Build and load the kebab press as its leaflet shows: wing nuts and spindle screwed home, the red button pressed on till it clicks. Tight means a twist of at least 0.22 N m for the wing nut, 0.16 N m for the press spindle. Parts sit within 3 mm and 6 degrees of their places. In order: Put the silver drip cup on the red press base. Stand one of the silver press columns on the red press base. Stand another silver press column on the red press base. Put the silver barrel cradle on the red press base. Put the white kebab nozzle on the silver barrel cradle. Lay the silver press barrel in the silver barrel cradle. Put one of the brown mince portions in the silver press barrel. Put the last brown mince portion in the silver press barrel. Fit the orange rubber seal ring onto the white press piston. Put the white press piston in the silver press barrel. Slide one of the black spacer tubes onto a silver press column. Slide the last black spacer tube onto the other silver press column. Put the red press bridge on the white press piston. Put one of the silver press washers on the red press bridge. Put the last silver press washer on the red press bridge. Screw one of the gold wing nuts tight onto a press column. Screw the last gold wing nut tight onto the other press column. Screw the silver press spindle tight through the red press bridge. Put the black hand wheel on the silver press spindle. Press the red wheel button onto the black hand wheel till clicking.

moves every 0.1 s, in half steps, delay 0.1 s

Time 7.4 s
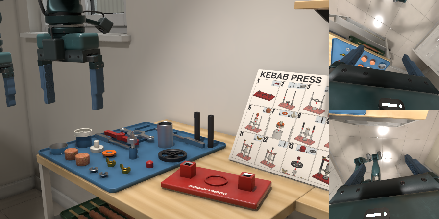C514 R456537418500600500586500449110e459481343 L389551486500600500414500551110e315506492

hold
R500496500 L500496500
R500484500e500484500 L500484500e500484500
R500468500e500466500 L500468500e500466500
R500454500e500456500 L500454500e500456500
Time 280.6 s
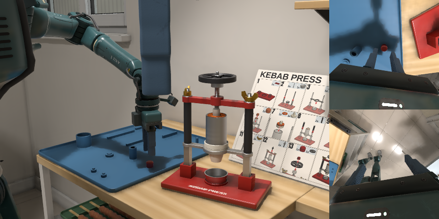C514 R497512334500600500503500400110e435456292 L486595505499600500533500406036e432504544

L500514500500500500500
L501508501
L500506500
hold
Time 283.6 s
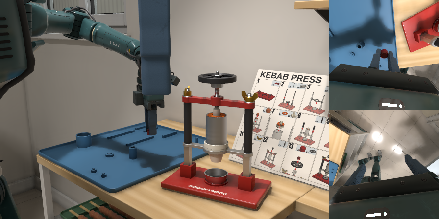C514 R497512334500600500503500400110e435456292 L488575503499600500534500406021e430500545

L536390471499498501500
L546394463
L554400457500498500500
L559406452500496500500e574468468
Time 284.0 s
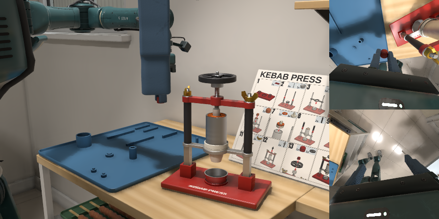C514 R497512334500600500503500400110e435456292 L498549495499600500536500407021e440495541

L566414447e579462459
L572420444500496500500
L575428441500496500500
L576436440500496500500
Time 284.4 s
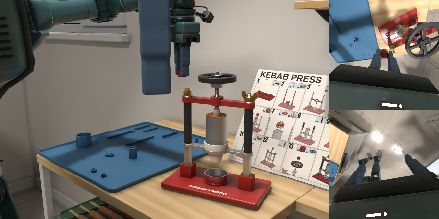C514 R497512334500600500503500400110e435456292 L512533485499600500538500408021e454489534

L569448444
L559460452501498499500
L546482463501498499500
L536504473499498499500
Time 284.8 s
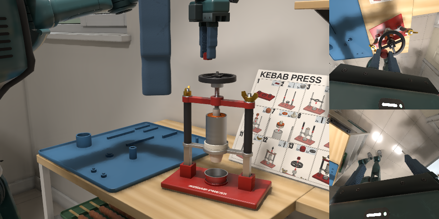C514 R497512333500600500503500400110e435456292 L526522473499600500540501408021e469483520

L521518487
L508522494
L503518497
L501512499
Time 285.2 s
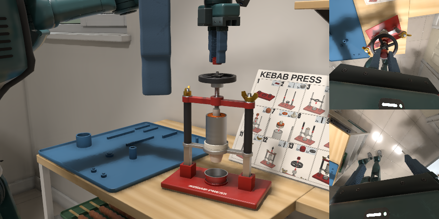C514 R497512334500600500503500400110e435456292 L530526471499600500541500409021e472483516

L500508500
L500506500
L500504500
hold
